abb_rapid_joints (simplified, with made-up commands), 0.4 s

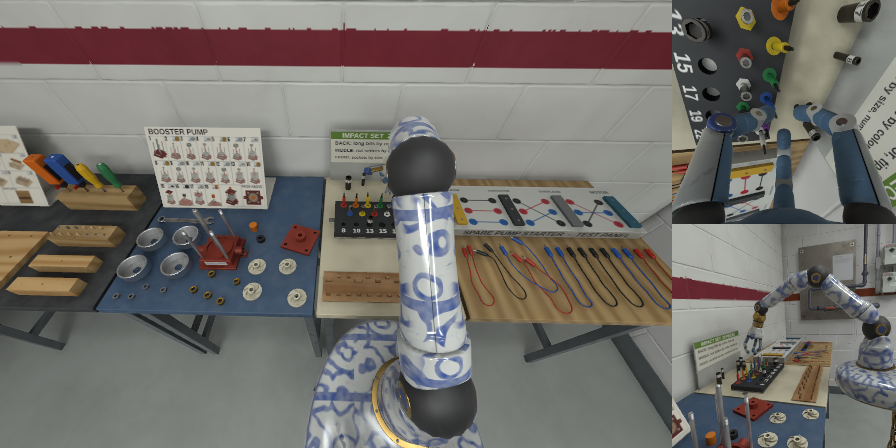R joints -13 41 -22 80 19 44 3, 678 -17 142, 31 -3 -95, 91 -29 31, 26, tips 0 -21 146, 18 10 146, -18 10 146. Torso joints 538. Base. Camera 16 154 727, 63 2 -78, 3 -100 0
MoveAbsJ [-13.1,40.8,-22.3,80.3,19.2,44.0,3.3], v10, fine, tool0;
g_MoveTo 25.6;
Set_thumb [0.0,-20.6,146.2];
Set_index [18.4,10.4,146.5];
Set_middle [-18.0,10.3,146.3];
Set_torso [537.6];
Set_base [0.0,0.0,0.0];

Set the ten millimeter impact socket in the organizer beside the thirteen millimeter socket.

MoveAbsJ [-3.4,53.5,-17.9,61.3,19.6,43.7,-7.1], v300, fine, tool0;
g_MoveTo 25.7;
Set_thumb [0.0,-19.9,146.0];
Set_index [18.5,10.0,145.9];
Set_middle [-17.4,10.6,146.5];
Set_base [-0.2,-0.1,0.0];
